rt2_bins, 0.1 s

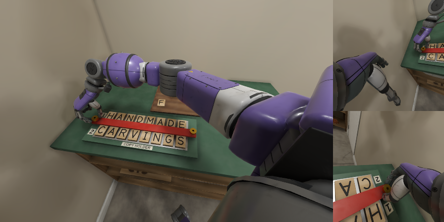R 611 -8 56, -1 1 -100, 13 99 1, 29, tips 15 25 125, 23 69 126, 6 69 125, -10 40 66. L 445 221 247, 0 0 -100, -100 0 0, 96, tips 15 12 123, 21 -106 124, 4 -106 125, -13 -107 122. Base. Head -40 47. Camera 152 -52 447, 52 -44 -73, -64 -76 0

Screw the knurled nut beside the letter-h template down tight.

0 128 128 128 128 128 125 204 128 130 128 128 126 128 128 126 128 128 128 128 128 128 128 128 128 128 0 128 128 128 128 128 128 128 128 128 128 128 128 128 128 128 128 128
